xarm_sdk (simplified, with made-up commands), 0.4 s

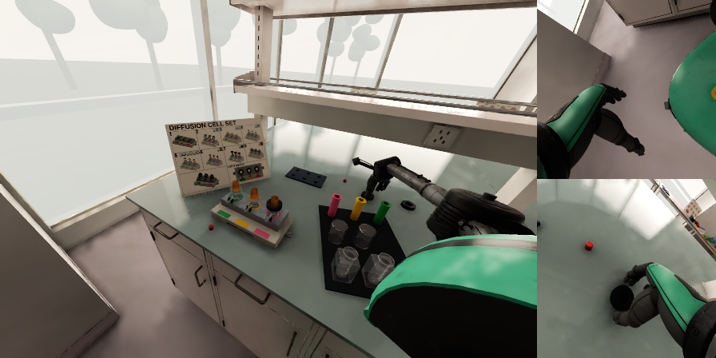R 419 -798 868, 0 1 -100, 39 -92 0, 64, tips 14 7 124, 23 86 125, 6 86 125, -10 40 66, -22 39 59. L 131 312 419, -13 16 -98, -99 7 14, 96, tips 15 12 123, 21 -106 124, 4 -106 125, -13 -107 122, -28 -104 102. Base. Head -32 28. Camera 122 -48 1343, 70 -47 -54, -53 -85 5
right.set_servo_cartesian([419.3, -798.0, 868.0, -179.7, -0.2, 22.7])
right.set_gripper_position(566)
right.move_thumb(14.4, 7.4, 124.0)
right.move_index(23.4, 86.2, 124.7)
right.move_middle(6.3, 86.4, 125.1)
right.move_ring(-9.9, 40.2, 65.9)
right.move_little(-21.6, 39.4, 59.4)
left.set_servo_cartesian([131.0, 312.3, 418.7, 171.7, 8.7, -95.1])
left.set_gripper_position(850)
left.move_thumb(15.0, 12.0, 123.1)
left.move_index(21.1, -105.7, 124.2)
left.move_middle(4.0, -106.2, 125.3)
left.move_ring(-12.5, -106.9, 121.5)
left.move_little(-28.1, -104.4, 102.2)
base.move(0.0, 0.0, 0.0)
head.move(-32.0, 28.1)

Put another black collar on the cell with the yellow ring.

right.set_servo_cartesian([419.3, -798.2, 866.6, -179.8, -0.2, 22.7])
right.set_gripper_position(471)
right.move_thumb(15.4, 14.9, 124.0)
right.move_index(23.4, 79.2, 124.7)
right.move_middle(6.3, 80.9, 125.1)
right.move_little(-21.6, 39.5, 58.9)
left.set_servo_cartesian([131.1, 312.3, 418.7, 171.7, 8.7, -95.1])
base.move(-0.1, 0.2, 0.0)
